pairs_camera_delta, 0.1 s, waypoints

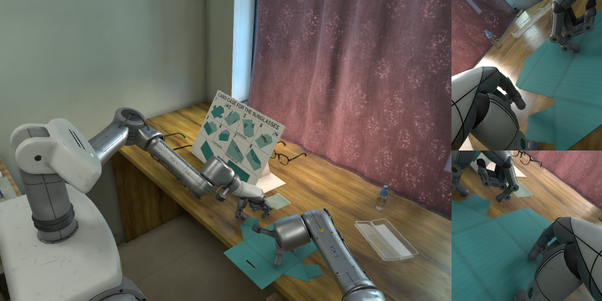R 169 313 1069, -13 81 57, 47 -46 76, 30, tips 15 19 122, 16 83 124, 7 47 80, -11 43 72. L 97 230 1201, 10 85 52, -99 12 -1, 33, tips 14 -16 123, 17 -83 125, 7 -47 80, -11 -43 71. Base. Camera 1565, 2 -86 -51

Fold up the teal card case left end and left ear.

R: position x=+0 y=+5 z=+3 rotation rx=+0.1 ry=+0.0 rz=+0.0 grip=+1 thumb thumb_x=+0 thumb_y=-1 thumb_z=+2 index index_x=-1 index_y=-1 index_z=+1 middle middle_x=-1 middle_y=+0 middle_z=+0 ring ring_x=+0 ring_y=+0 ring_z=-1 | L: position x=+7 y=+7 z=-5 rotation rx=-0.1 ry=+0.1 rz=-0.1 grip=-2 thumb thumb_x=+0 thumb_y=-2 thumb_z=+1 index index_x=+0 index_y=+1 index_z=+0 middle middle_x=+0 middle_y=+0 middle_z=+0 ring ring_x=+0 ring_y=+0 ring_z=+0 | base forward=+0 left=-1 turn_left=+0.0
